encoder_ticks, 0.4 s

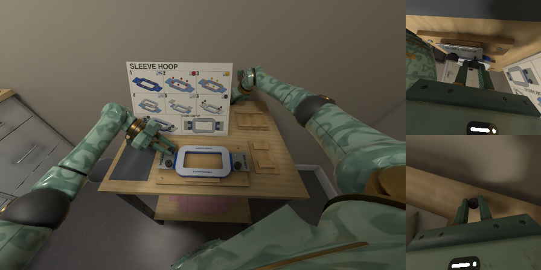R joints 74 45 -61 49 -126 69 158, 687 -459 20, 47 5 -88, 6 -100 -2, 23. L joints 66 5 -51 57 138 -119 133, 480 -42 53, -53 -61 -59, 75 -66 1, 24. Torso joints 290. Base. Head -24 48. Camera 157 -33 473, 60 -27 -75, -41 -91 0
2892,2558,1358,2608,610,2828,3844,23,2802,2102,1463,2699,3622,690,3567,24,290,0,0,2048,1771,2599

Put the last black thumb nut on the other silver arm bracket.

2892,2555,1359,2604,612,2827,3842,14,2803,2102,1464,2698,3620,691,3566,14,290,0,0,2048,1771,2599
